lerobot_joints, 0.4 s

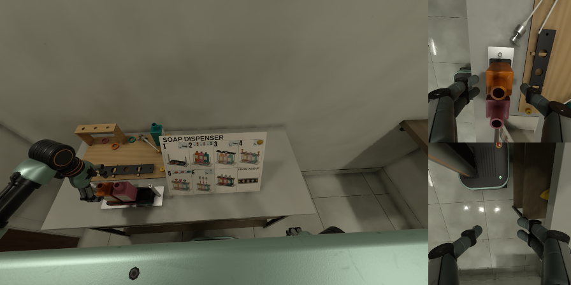R joints -58 31 134 17 -72 22, 128 -303 853, 0 0 -100, 100 0 0, 59, tips 0 -39 145, 12 38 146, -12 38 146. L joints -12 56 115 55 -93 -159, 361 419 959, -3 1 -100, 100 0 -3, 70, tips 0 44 145, 12 -43 147, -12 -42 147. Torso joints 831. Base. Camera 122 -3 1580, 56 -3 -83, -5 -100 0
{"right_j1.pos": -58.0, "right_j2.pos": 31.3, "right_j3.pos": 133.7, "right_j4.pos": 16.5, "right_j5.pos": -72.4, "right_j6.pos": 22.1, "right_grip.pos": 47, "right_thumb_x.pos": 0.0, "right_thumb_y.pos": -38.7, "right_thumb_z.pos": 145.4, "right_index_x.pos": 11.5, "right_index_y.pos": 37.9, "right_index_z.pos": 146.4, "right_middle_x.pos": -11.5, "right_middle_y.pos": 37.9, "right_middle_z.pos": 146.4, "left_j1.pos": -12.3, "left_j2.pos": 56.5, "left_j3.pos": 114.9, "left_j4.pos": 54.8, "left_j5.pos": -93.4, "left_j6.pos": -159.5, "left_grip.pos": 55, "left_thumb_x.pos": 0.0, "left_thumb_y.pos": 44.1, "left_thumb_z.pos": 145.2, "left_index_x.pos": 11.5, "left_index_y.pos": -42.6, "left_index_z.pos": 146.6, "left_middle_x.pos": -11.5, "left_middle_y.pos": -42.5, "left_middle_z.pos": 146.5, "t1.pos": 830.6, "forward.pos": 0.0, "left.pos": 0.0, "turn_left.pos": 0.0}

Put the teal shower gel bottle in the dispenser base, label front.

{"right_j1.pos": -58.0, "right_j2.pos": 31.3, "right_j3.pos": 133.7, "right_j4.pos": 16.5, "right_j5.pos": -72.4, "right_j6.pos": 22.2, "right_grip.pos": 48, "right_thumb_x.pos": 0.0, "right_thumb_y.pos": -39.0, "right_thumb_z.pos": 145.4, "right_index_x.pos": 11.5, "right_index_y.pos": 39.0, "right_index_z.pos": 146.6, "right_middle_x.pos": -11.5, "right_middle_y.pos": 39.0, "right_middle_z.pos": 146.6, "left_j1.pos": -12.8, "left_j2.pos": 66.9, "left_j3.pos": 118.7, "left_j4.pos": 64.3, "left_j5.pos": -90.9, "left_j6.pos": -153.8, "left_grip.pos": 56, "left_thumb_x.pos": 0.0, "left_thumb_y.pos": 44.5, "left_thumb_z.pos": 145.2, "left_index_x.pos": 11.5, "left_index_y.pos": -43.1, "left_index_z.pos": 146.7, "left_middle_x.pos": -11.5, "left_middle_y.pos": -42.9, "left_middle_z.pos": 146.5, "t1.pos": 830.5, "forward.pos": 0.0, "left.pos": 0.0, "turn_left.pos": 0.0}
